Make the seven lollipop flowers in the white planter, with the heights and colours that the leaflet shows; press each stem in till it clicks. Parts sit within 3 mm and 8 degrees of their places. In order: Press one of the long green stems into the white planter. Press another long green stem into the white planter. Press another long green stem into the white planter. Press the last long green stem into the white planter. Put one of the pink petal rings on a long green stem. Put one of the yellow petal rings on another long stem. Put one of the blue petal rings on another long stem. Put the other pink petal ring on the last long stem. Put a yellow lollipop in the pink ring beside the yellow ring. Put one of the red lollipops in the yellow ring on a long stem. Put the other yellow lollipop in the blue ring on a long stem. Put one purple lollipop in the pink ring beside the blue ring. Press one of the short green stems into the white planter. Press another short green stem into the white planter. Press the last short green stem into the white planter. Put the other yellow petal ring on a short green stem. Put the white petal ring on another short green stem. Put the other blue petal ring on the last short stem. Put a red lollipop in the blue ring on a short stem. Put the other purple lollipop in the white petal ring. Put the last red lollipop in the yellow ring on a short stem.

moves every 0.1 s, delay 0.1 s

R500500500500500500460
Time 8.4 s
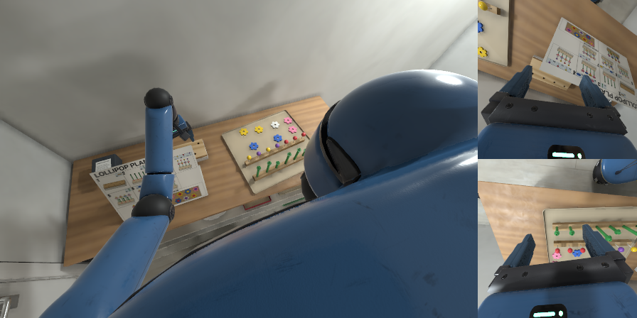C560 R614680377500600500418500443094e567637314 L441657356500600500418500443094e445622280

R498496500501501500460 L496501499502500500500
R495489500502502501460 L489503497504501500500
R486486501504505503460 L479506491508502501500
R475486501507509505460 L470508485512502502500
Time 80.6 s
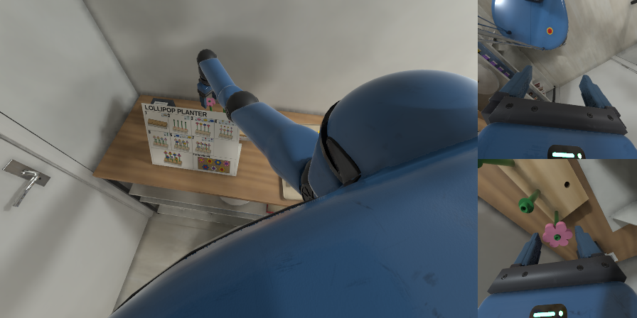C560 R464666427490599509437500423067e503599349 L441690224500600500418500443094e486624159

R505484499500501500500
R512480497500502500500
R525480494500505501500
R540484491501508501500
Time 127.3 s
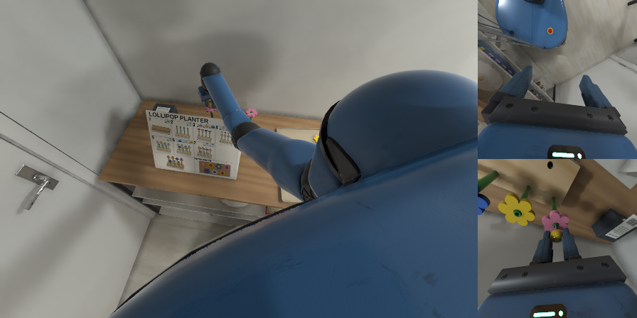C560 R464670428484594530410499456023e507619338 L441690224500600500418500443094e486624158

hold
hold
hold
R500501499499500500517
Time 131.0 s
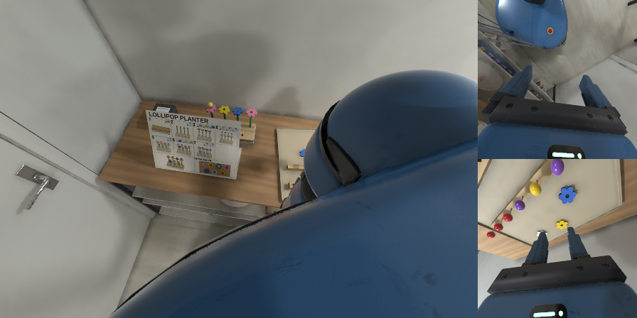C560 R603673368521591535416499554040e547650288 L441690224500600500418500443094e486624159

R559519475500512498500
R550521478500510498500
R540522483500509499500
R526521489500506499500
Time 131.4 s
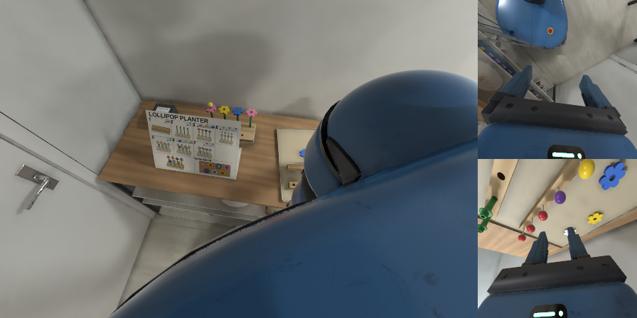C560 R624682359528591531426499567040e551650288 L441690224500600500418500443094e486624159

R514518494500503499500
R506513497
R502508499
R500504500
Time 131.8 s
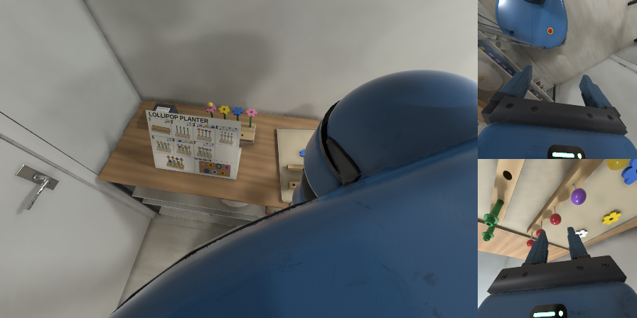C560 R628688357529591531427500569040e552650287 L441690224500600500418500443094e486624159

R500502500
hold
R500500500
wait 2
R499509501
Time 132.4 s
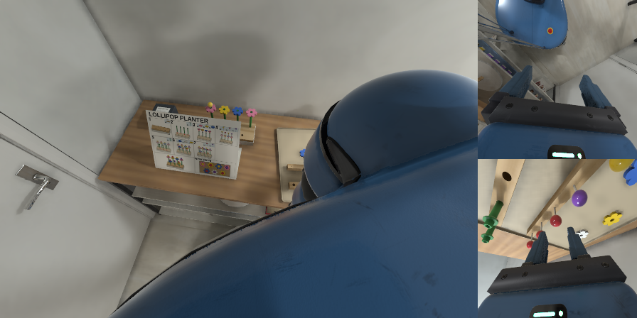C560 R628689357529591531427500569040e552650287 L441690224500600500418500443094e486624159

R499518501
R499520500
R500516500
R500511500
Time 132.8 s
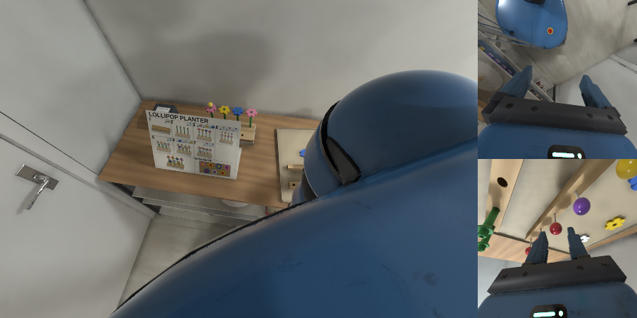C560 R628696357529591531427500569040e551650287 L441690224500600500418500443094e486624159

R500506500
R500503500
hold
hold
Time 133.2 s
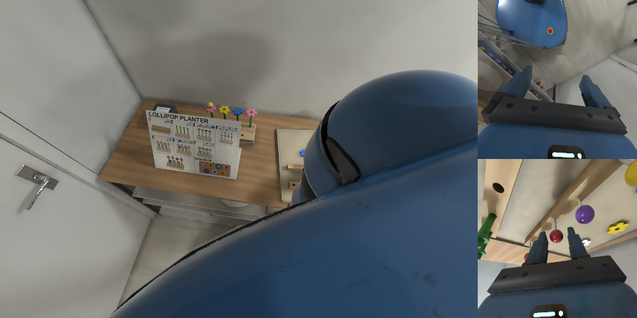C560 R628699357529591531427500569040e551650286 L441690224500600500418500443094e486624159

hold
R500499500500500500460
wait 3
R500500500
hold
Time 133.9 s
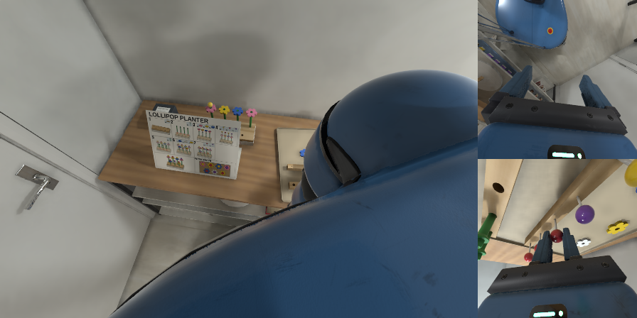C560 R628698357529591531427500569023e551650286 L441690224500600500418500443094e486624159

R500497500
R500492500
R500486500
R500480500
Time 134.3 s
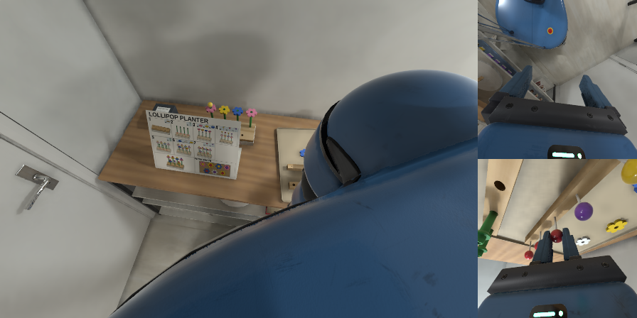C560 R628695357529591531427500569023e551650287 L441690224500600500418500443094e486624159

R496474503
R488470507500498500500
R475468514500494500500
R461466522500491501500
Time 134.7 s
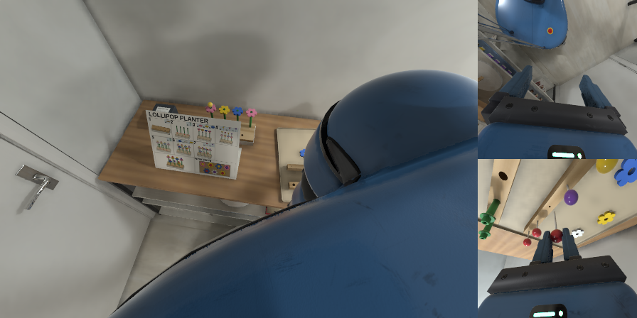C560 R622683361528590532425500566023e550650288 L441690224500600500418500443094e485624159

R451466527500489501500
R446468530500488500500
R444471530499487500500
R443472530499486501500
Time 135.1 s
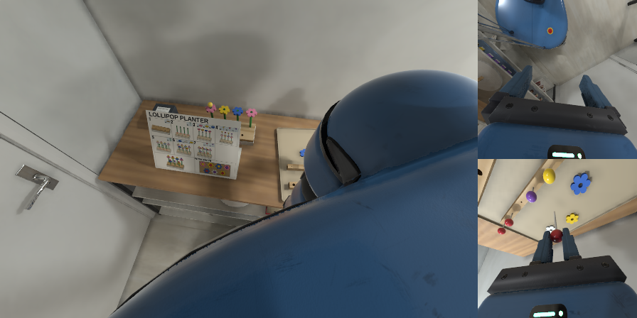C560 R600668373523591536415501552023e548650291 L441690224500600500418500443094e486624159

R442474530500486501500
R441475529500486501500
R440475528500486501500
R438476527499485501500
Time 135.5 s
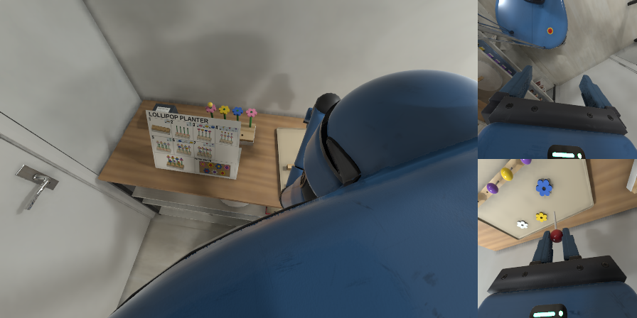C560 R574657385514591539406501533023e545648299 L441690224500600500418500443094e485624159

R437478526499485501500
R437480526500485501500
R436482526500484501500
R435484527500484501500
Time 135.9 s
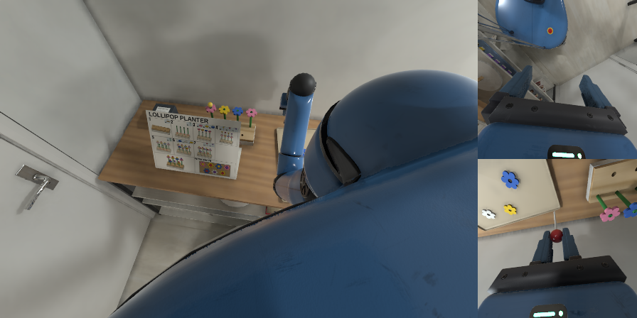C560 R547648397505591540401500511023e540644310 L441690224500600500418500443094e486624158

R435487528501484500500
R436490529501484500500
R436493529501483501500
R435496529501483501500
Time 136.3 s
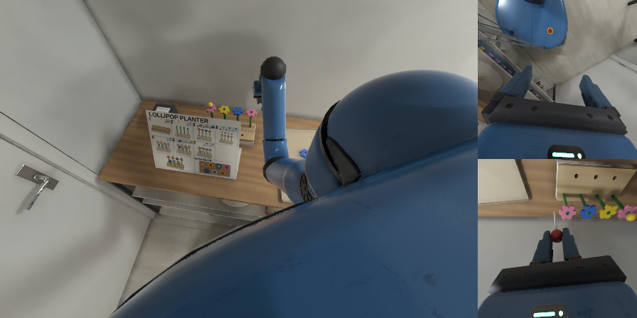C560 R519644409495591541401500486023e531638322 L441690224500600500418500443094e486624158

R435500528501484501500
R436504528501484501500
R443508525501486500500
R452512520501488500500
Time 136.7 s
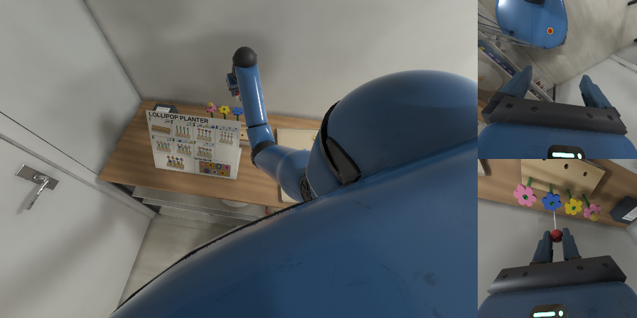C560 R492645421486591539407501464023e520630331 L441690224500600500418500443094e486624158

R465516515501491501500
R480518509500495501500
R491516504500497501500
R497511501
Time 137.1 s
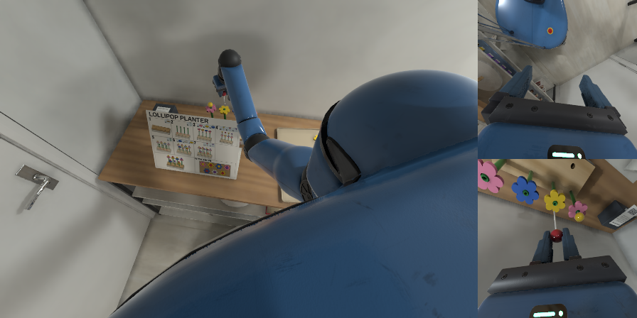C560 R481652425481591538410500456023e517628332 L441690224500600500418500443094e486624158

R500508500
R500506500
hold
R500502500
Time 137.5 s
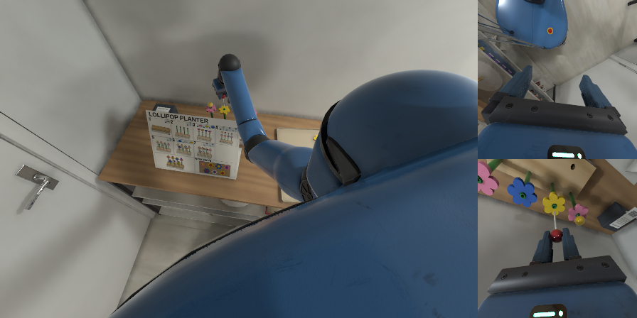C560 R481655425481591538410500455023e517628332 L441690224500600500418500443094e486624159

hold
hold
hold
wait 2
R500503499
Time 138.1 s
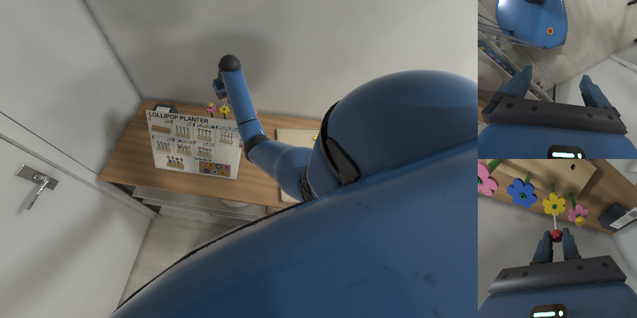C560 R481655425481591538410500456023e517628332 L441690224500600500418500443094e486624159

R500507498
R500508498
R500508499
R500510500
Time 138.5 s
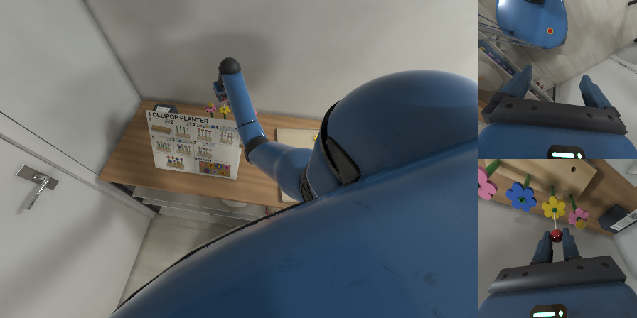C560 R481658425481591538410500456023e517629331 L441690224500600500418500443094e486624159

R500513501
R500517501
R500520501500500501500
R500519500
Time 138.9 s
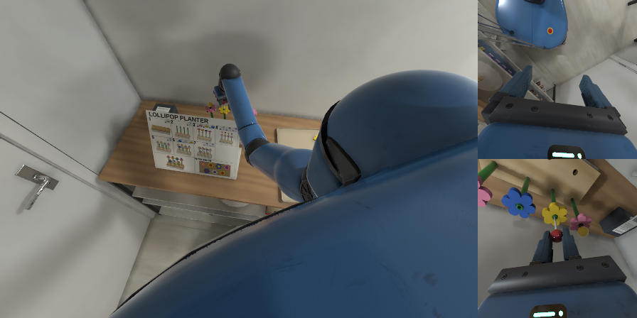C560 R481666425481591538410499456023e518630329 L441690224500600500418500443094e486624159

R500515500
R500510500
R500504500
R500501499
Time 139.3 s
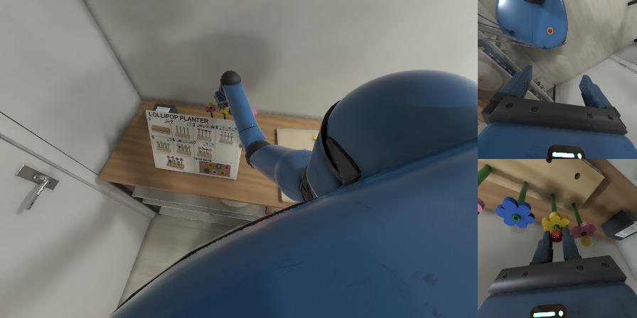C560 R481670425480590538410499456023e518631329 L441690224500600500418500443094e486624159

hold
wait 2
R500501500500500500517
hold
hold
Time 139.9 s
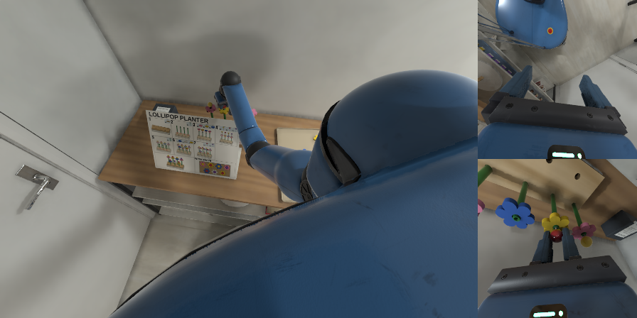C560 R481670425480590538410499456025e518631328 L441690224500600500418500443094e486624159

hold
hold
hold
R500496500
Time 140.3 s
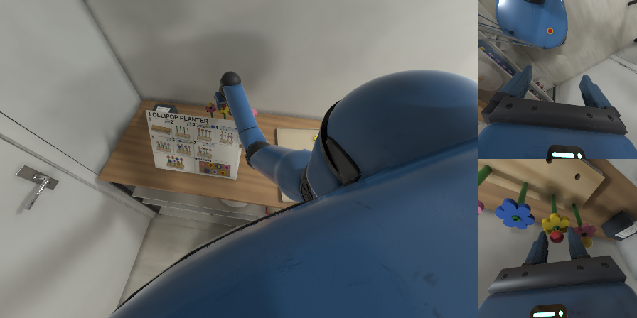C560 R481671425480590538410499456040e518631328 L441690224500600500418500443094e486624158

R500490500
R500485500
R500483500
R504481498499501500500
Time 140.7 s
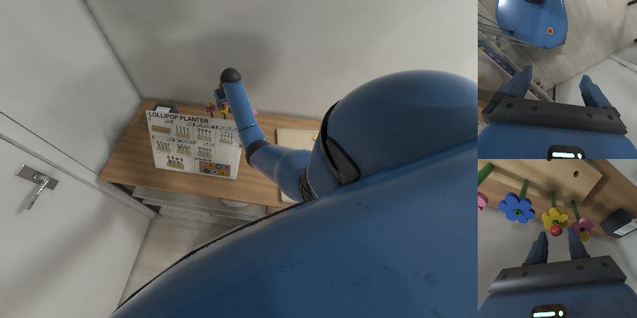C560 R481666425480590538410499456040e518631329 L441690224500600500418500443094e486624159

R511477494500503500500
R524478487500507500500
R540485478500512500500
R553493471500516500500
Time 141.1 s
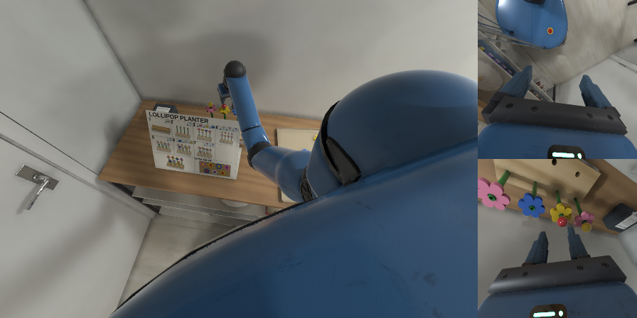C560 R492657419484590540406499465040e522634325 L441690224500600500418500443094e486624158

R560500467499518500500
R562506467499519499500
R562511466500519499500
R562514466500519499500
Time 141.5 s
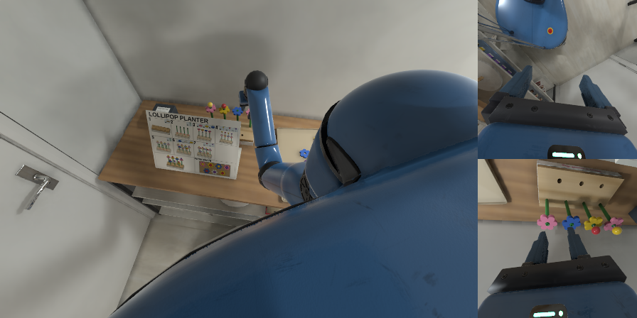C560 R518658405496590543400499492040e531644311 L441690224500600500418500443094e486624159

R562515466499519499500
R562515465499519500500
R562515465500519500500
R562515465500519499500
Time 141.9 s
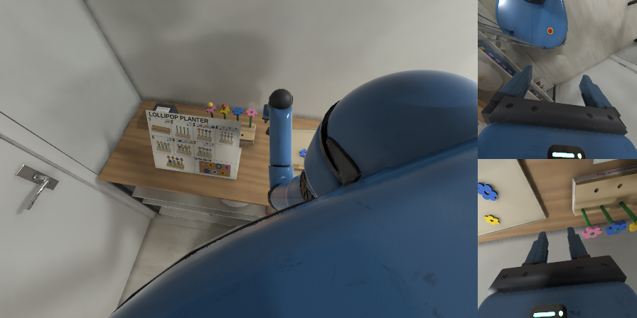C560 R544664390507590542402499520040e538649295 L441690224500600500418500443094e486624159

R563514465499519499500
R562515465499519499500
R561517465500519499500
R560519466500518499500
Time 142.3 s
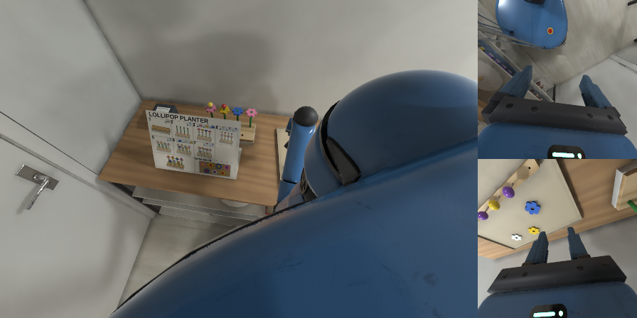C560 R568670376518591538410499543040e539651285 L441690224500600500418500443094e486624159

R559521466499517499500
R552523470499516499500
R542525475500513499500
R531524482500509499500
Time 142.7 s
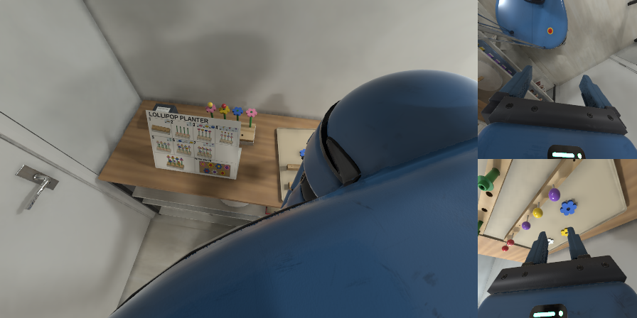C560 R591679363526591533423499564040e539652278 L441690224500600500418500443094e486624159

R518522489500505499500
R508518495500503499500
R503511498
R501506500
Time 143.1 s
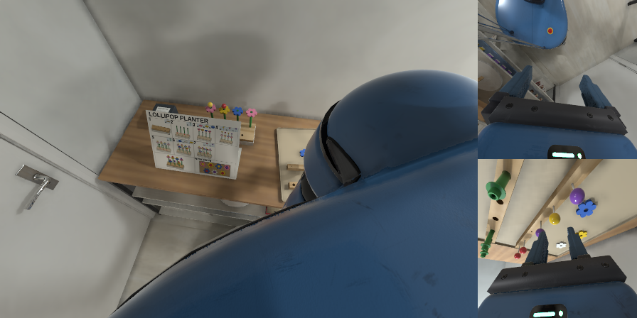C560 R598688359529590531428500569040e538652275 L441690224500600500418500443094e486624159

hold
R500501500
hold
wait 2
R500509500
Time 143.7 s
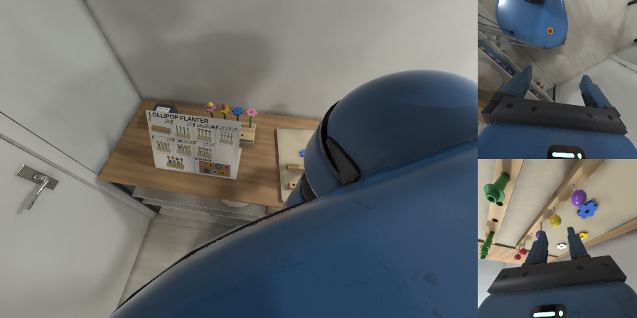C560 R598689359530590531428500569040e538652275 L441690224500600500418500443094e486624159

R500518500
R499520500
R499516500
R500511500
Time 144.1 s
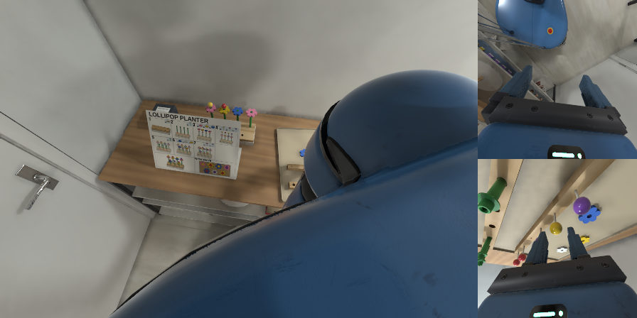C560 R598696359530590531428500569040e537652274 L441690224500600500418500443094e486624159

R500506499
R500503499
hold
hold
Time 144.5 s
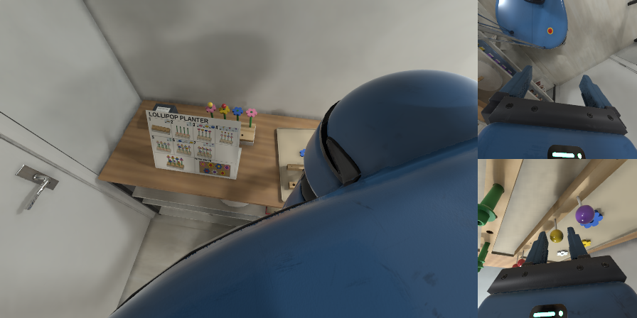C560 R598699359530590531428500569040e537652274 L441690224500600500418500443094e486624159

hold
R500499501500500500460
hold
hold
hold
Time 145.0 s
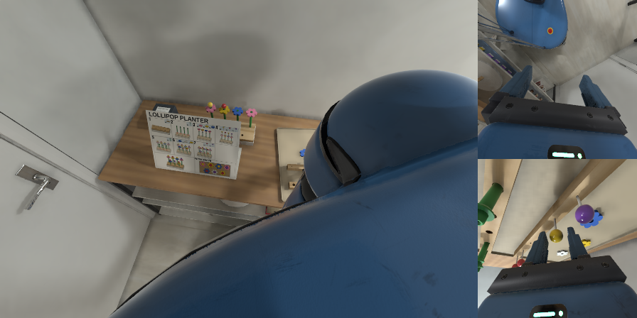C560 R598698359530590531428500569040e537652274 L441690224500600500418500443094e486624159

hold
hold
hold
hold
R500497499
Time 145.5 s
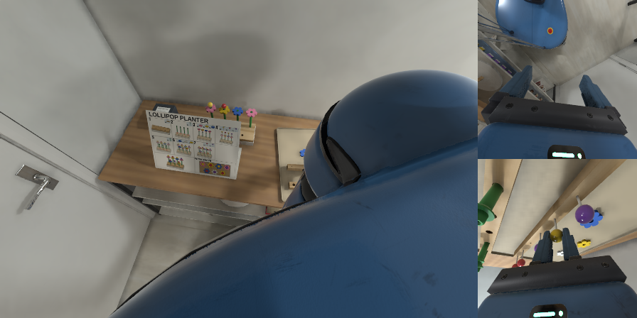C560 R598698359530590531428500569023e537652274 L441690224500600500418500443094e486624159

R500492499
R500486500
R500480500
R497477502500499500500
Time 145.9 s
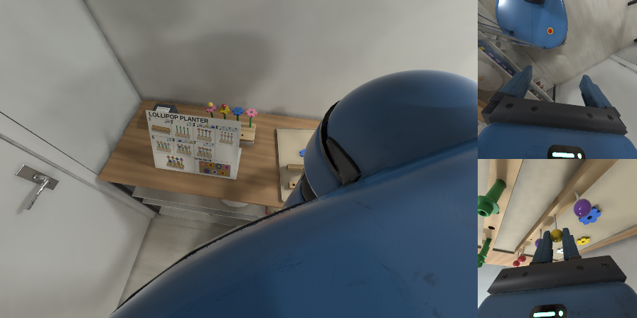C560 R598693359530590531428500569023e537652274 L441690224500600500418500443094e486624159

R491476507500497500500
R481475514499494500500
R471473522499490500500
R462471528500487501500
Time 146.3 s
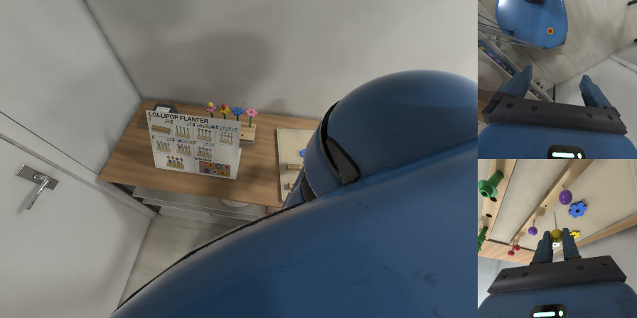C560 R590681365527590533422501562023e539652278 L441690224500600500418500443094e485624159

R455471531500486501500
R452472534500485501500
R451474535500483501500
R450475535500482501500
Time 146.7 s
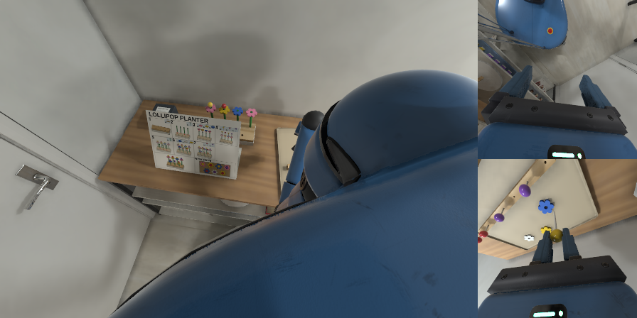C560 R570669379518591538410500543023e541651287 L441690224500600500418500443094e486624159

R449477535500482500500
R448479535501482500500
R447480535501481501500
R447479534500480501500
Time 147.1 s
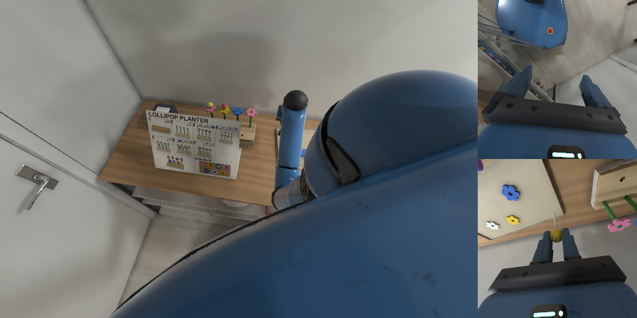C560 R547660394508590542401500517023e539648301 L441690224500600500418500443094e486624159

R447478532500480500500
R447477531500480500500
R447477531500481501500
R447480531500481501500
